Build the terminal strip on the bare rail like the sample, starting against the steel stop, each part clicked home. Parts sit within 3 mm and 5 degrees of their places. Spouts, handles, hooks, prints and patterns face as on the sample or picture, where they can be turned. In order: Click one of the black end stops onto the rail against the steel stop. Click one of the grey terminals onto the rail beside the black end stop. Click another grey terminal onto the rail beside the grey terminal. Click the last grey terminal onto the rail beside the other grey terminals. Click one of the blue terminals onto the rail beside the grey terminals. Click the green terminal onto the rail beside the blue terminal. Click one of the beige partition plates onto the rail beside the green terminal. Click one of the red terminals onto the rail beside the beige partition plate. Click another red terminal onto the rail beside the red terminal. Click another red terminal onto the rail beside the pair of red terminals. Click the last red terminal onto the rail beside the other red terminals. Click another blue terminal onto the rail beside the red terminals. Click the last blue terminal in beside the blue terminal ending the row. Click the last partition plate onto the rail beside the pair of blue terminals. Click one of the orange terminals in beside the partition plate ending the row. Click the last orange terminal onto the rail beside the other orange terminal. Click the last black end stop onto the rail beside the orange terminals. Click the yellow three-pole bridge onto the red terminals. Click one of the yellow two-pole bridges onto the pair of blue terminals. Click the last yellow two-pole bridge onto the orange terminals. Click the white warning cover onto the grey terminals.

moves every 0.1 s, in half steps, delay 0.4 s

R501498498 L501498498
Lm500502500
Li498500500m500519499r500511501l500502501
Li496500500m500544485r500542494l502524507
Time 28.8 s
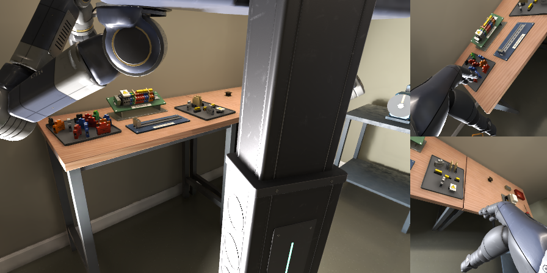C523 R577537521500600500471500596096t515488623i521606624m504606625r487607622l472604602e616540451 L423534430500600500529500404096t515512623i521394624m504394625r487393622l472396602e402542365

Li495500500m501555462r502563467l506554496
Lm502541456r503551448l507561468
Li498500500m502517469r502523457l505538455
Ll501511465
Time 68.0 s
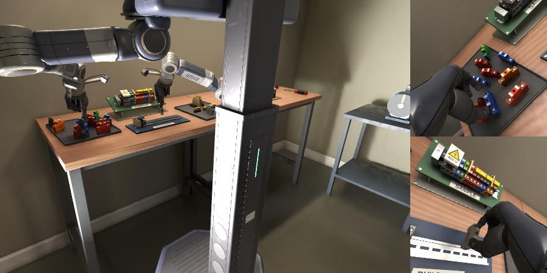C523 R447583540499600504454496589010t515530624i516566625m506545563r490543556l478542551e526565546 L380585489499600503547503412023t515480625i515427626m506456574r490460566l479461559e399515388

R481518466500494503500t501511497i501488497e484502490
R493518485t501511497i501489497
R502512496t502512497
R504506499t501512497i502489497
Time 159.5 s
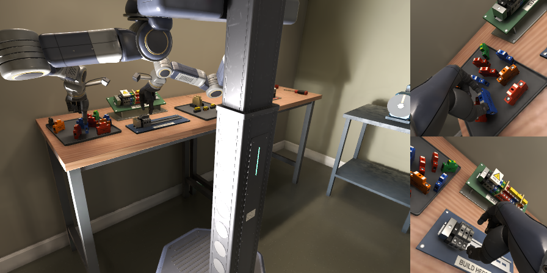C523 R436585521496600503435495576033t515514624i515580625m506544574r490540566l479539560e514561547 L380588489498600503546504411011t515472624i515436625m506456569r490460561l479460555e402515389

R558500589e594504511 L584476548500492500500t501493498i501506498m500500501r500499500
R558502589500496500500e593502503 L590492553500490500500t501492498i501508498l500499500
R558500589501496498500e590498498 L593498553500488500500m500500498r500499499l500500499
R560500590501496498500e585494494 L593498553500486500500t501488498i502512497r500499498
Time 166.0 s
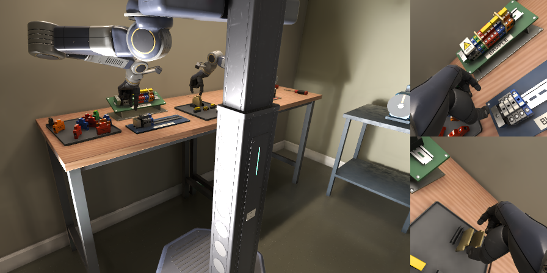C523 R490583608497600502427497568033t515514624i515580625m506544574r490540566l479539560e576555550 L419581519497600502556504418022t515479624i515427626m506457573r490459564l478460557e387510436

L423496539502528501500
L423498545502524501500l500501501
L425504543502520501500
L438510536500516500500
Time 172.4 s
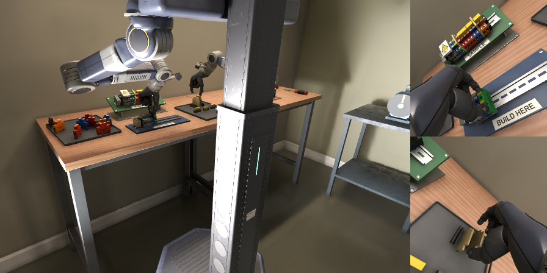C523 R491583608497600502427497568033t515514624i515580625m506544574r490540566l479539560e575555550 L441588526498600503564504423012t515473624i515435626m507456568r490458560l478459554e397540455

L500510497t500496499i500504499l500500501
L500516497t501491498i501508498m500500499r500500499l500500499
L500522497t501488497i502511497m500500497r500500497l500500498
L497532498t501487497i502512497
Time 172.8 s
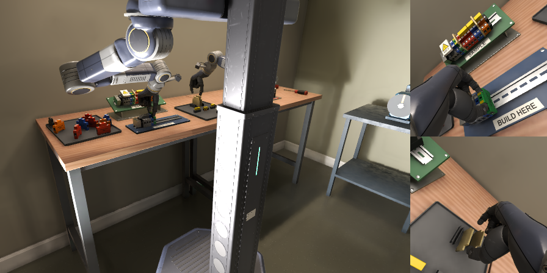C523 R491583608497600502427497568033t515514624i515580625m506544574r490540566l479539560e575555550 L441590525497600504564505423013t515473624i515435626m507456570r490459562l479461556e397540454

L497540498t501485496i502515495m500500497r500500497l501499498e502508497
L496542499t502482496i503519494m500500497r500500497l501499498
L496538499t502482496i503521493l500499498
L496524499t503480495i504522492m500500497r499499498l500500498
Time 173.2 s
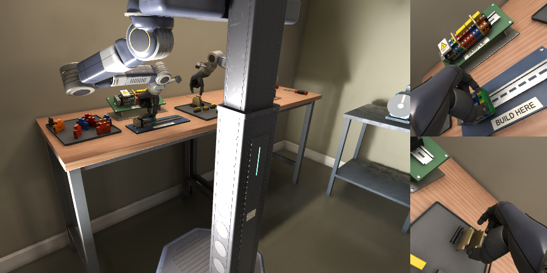C523 R491583607497600502427496569033t515514624i515580625m506544574r490540566l479539560e575555550 L441591525497600505564506423011t515472624i515436625m507456569r490459561l479461555e397541454

L496510499t502480495l500499498
L497498498t502481495i504521493m500499498r500499498
L500492497t502482495i503518494r500499499l500499499
L501490498t501485496i502515495r500499499
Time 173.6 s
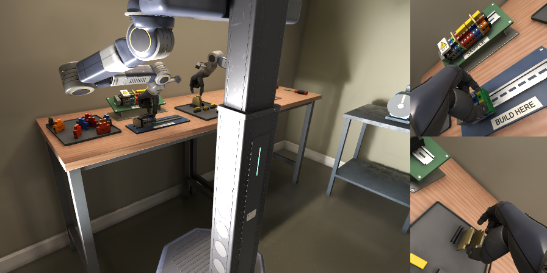C523 R491583607497600502427496568033t515514624i515580625m506544574r490540566l479539560e575555550 L441591525498600504564505423011t515471623i515435625m507456565r491459558l479459553e397541453

Lt500487497i501512497
Lt500490498i501509498r500499499
Lt500492498i500507498
R500500497 Lt500495499i500505499r499500500
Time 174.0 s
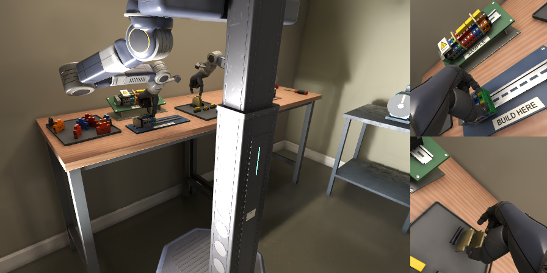C523 R490583608497600502427497568033t515514624i515580625m506544574r490540566l479539560e575555550 L440591525497600503564504423011t516472624i516437625m507455563r490458556l478458551e397541454

R500508497 Lt500498500i500502500r500500501
R501516498 L500492497t500501500i500499500
R501524498 L500492497t500502500i500498500
R501528498t500505500i500495500 L500494497t500503499i500497499
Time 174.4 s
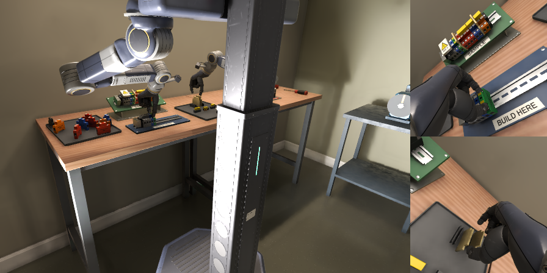C523 R490583608497600502427497569033t515514624i515580625m506544574r490540566l479539560e576555550 L441590525497600504564505423012t515473624i515436626m507455563r490457556l478458551e397541454

R500522497 Lt500504500i500495500m500500501r500501500
R500512497i500495500 Lt500504500i500493500m500501505r500502504l500501501
R501504498t500504500i500496500 Lm499500506r500501504l501502505
R501500498t500500501i500499500 Lm499500506r500501503l500501504
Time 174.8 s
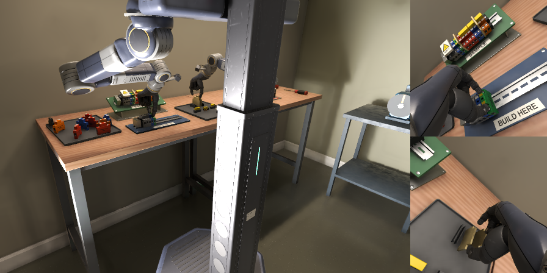C523 R490587608497600502427497568032t515514624i515579625m506544574r490540566l479539560e575556549 L440589525497600504564505423015t515475625i515434626m507455563r490457557l478458551e397540454

Rt500505499i501494499m500500499l500500499 Lm499500506r500500502l500501503
Rt501513498i502487498m500500497r500500497l500500497 Lm500501504r500500502l501502503
R500496497t501520495i502480495l501500497 L501498498m500501503r500500502
R500484497m500500497r500500497 L501488498m500500502r500500502l501501502e496490505
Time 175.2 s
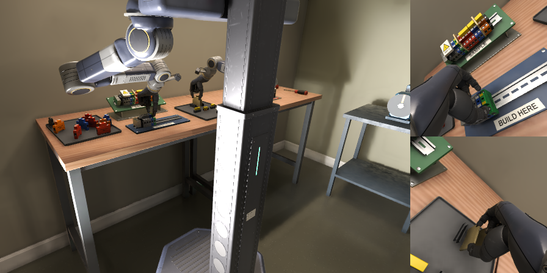C523 R491590608497600502427497568024t515520624i515574625m507544574r490540566l479539560e575558548 L440589525497600504564505423023t515479625i515427626m506456568r490459560l479460554e397540454

R498472496t501520495i502481495m500500497r500500497l501501498 L499476494r500500502l500500501
R492464484t501517496i502483496m500500497l501500498e502486514 L490470490500506500500
R484462465t501515497i502485497m500500497r500500497l500500498e500488513 L480470483500512500500r500500502l500499501
R466470439t501513497i502487497m500500497r500500497l500500498e490500507 L470476477500522500500
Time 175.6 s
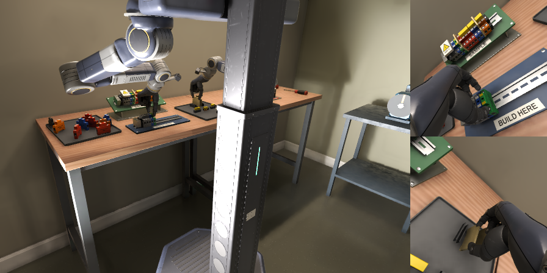C523 R490590608497600502427497569021t515522624i515571625m507544571r490540563l479539557e575558548 L441589525497600504564505423023t515479625i515427626m506457573r490459563l479462557e397540454

R451482415t501511498i502488498m500500497l500500498e479512502 L463484472500532500500l500499501
R444492405500502500500t501509498i502490498m500500497r500501498l500501498e472518501 L461490468500538500500r500501501
R445496403500504500500t500508499i501492499m500500497l500501498e463520502 L461494468500538500500
R445498403500506500500t500507499m500501498e456518505 L462498471500538497500
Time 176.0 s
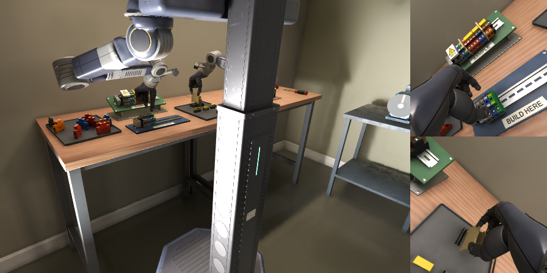C523 R488582603497600502427496569021t515522624i514571625m507544568r490540560l479540554e575555550 L438582523497600504559505419023t515479625i515427626m506456574r490459565l479461558e394536451

R445500403500506500500r499501499l500501499e448516509 L463500472498540499500
R447500405500506500500i501493499e440514510 L463500472500540500500
R447498405t500506499i501495499m500500501r499502500l500500501e432512511 L463500472500540500500
R445498403500504500500t500504499m500500502r500501501e422510511 L462498471501540498500
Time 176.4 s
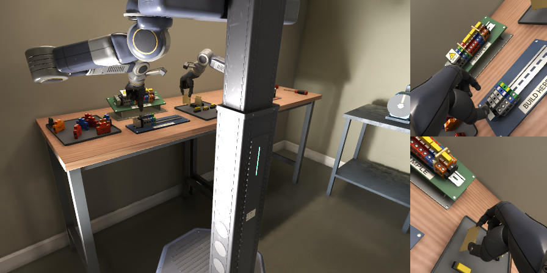C523 R476581583497600503429496570022t515521624i515572625m507544564r491541558l479541552e569559550 L429581517498600504534505406023t515479625i515427626m506456574r491460566l479461559e389527431

R446500406500506500500t500503500i500496499m500499503r500500502l501499502e416506509 L463498472501538498500
R451500415500506500500t500505499m500499503r500499502l501499502e418502503 L468498476500534500500
R458500423t501510499i501492499m500500501e423500499 L470498480500530500500e508468486
R459500424498502499500t501513498i501489498m500501499r500501499l500501499e422500494 L470498480500532500500e509540459
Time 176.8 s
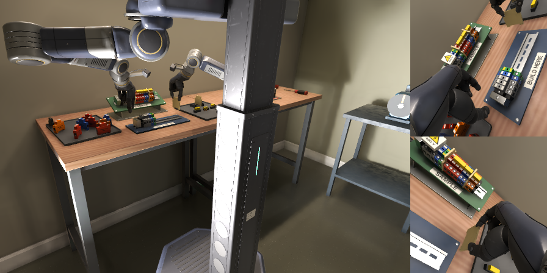C523 R464581562497600503431496573023t515521624i515572625m507545564r490542557l478541552e557562552 L421581511500600504504504400023t515479625i515427626m506456574r490460566l479461559e389513415

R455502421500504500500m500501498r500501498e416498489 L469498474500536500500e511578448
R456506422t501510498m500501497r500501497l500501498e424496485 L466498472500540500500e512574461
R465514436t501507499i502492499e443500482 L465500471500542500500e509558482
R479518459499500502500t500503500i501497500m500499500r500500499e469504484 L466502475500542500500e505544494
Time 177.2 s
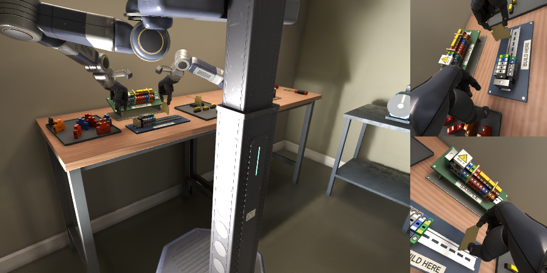C523 R453581544498600503434496575022t515521624i515572625m507544566r490541559l479540554e539563552 L413581506501600504480504402023t515479625i515427626m506456574r491460566l479461559e391497411

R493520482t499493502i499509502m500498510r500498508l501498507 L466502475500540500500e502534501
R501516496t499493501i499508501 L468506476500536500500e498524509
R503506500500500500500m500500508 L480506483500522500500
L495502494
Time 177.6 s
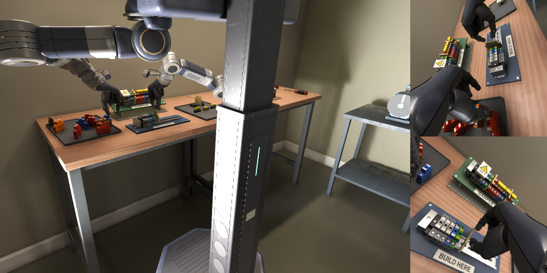C523 R444583529498600503435496576010t516529623i516563624m507545563r490543557l478541552e523563549 L405581500502600503453504412023t515479625i515427626m506456574r491460566l479461559e394512402

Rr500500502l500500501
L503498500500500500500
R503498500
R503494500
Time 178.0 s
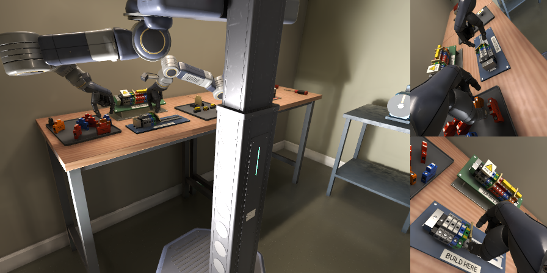C523 R443586528497600503436496576020t515522624i515571625m507543573r490541564l479539558e522564548 L399582496504600503435505424023t515479625i515427626m506456574r491460566l479461559e394517402

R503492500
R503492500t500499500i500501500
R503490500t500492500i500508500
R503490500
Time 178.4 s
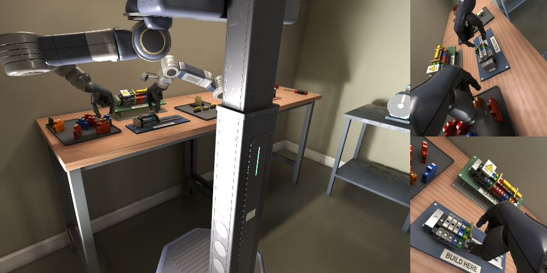C523 R443586527498600503436496576021t515522624i515572625m507543574r490540566l479539559e522564548 L399582495504600503435505424023t515479625i515427626m506456574r491460566l479461559e394518403

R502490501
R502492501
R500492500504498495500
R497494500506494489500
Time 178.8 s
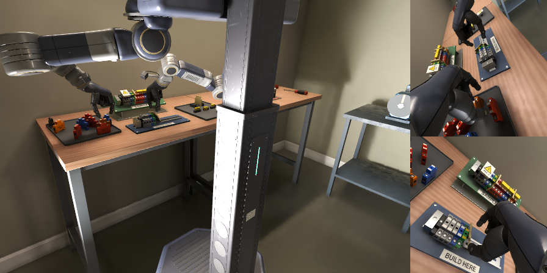C523 R443584527497600503436496576027t515518624i515576625m507543574r490540566l479539559e521563548 L399582495504600503435505424023t515479625i515427626m506456574r491460566l479461559e394518403

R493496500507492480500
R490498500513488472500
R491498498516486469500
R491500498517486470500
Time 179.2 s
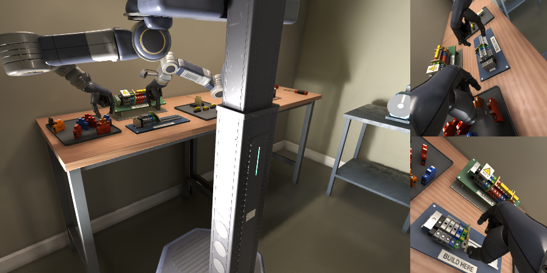C523 R443582528500600505434497575033t515514624i515580625m507543574r490540566l479539559e520562548 L399582496504600503435505424023t515479625i515427626m506456574r491460566l479461559e394518403

R491502498517486470500
R493504500517486470500e454464495
R496504499515488476500
R497504500512492484500
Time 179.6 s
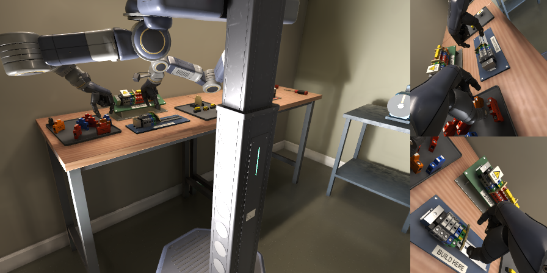C523 R441582528519597515428504569033t515514624i515580625m507543574r490540566l479539559e510556549 L399582495504600503435505424023t515479625i515427626m506456574r491460566l479461559e394518403

R500506500506496492500
R501506498
R503504500500498500500
R503502500
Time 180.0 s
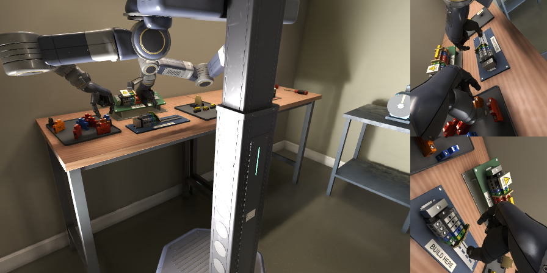C523 R440583528536589529423510563033t515514624i515580625m507543574r490541566l479539559e500549548 L399582495504600503435505424023t515479625i515427626m506456574r490460566l479461559e394517403

hold
hold
hold
hold
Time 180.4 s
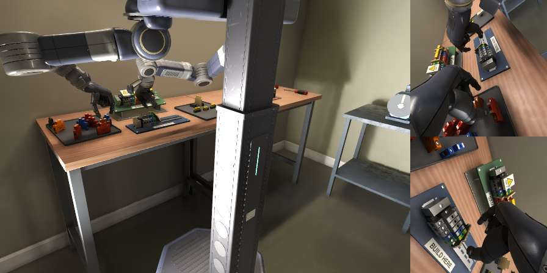C523 R440584528538587531422511562033t515514624i515580625m507543574r490540566l479539559e499549547 L399582495504600503435505424023t515479625i515427626m506456574r491460566l479461559e394517403

hold
R505500504
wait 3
R502506497
R502514497500502500500
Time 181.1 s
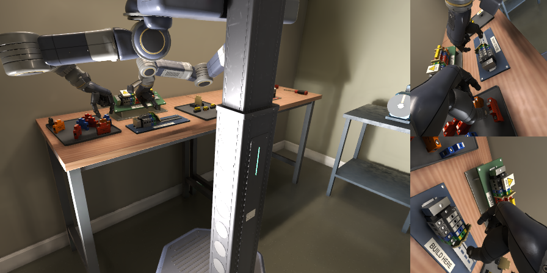C523 R440584529538587531422511562033t515514624i515580625m507543574r490540566l479539559e499549547 L399582495504600503435505424023t515479625i515427626m506456574r491460566l479461559e394517403

R501520498
R501522498
R501518498
R503510500
R503504500
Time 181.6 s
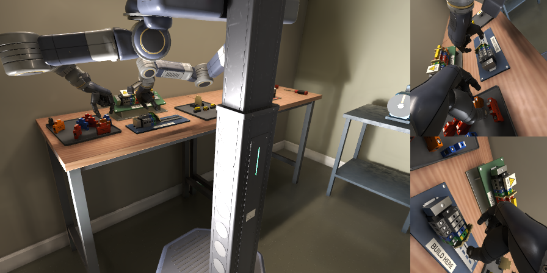C523 R440586528538587531423511562033t515514624i515580625m507543574r490540566l479539559e500550547 L399582495504600503435505424023t515479625i515427626m506456574r491460566l479461559e394517403

hold
hold
Rt500505500i500496500
Rt500506500i500495500
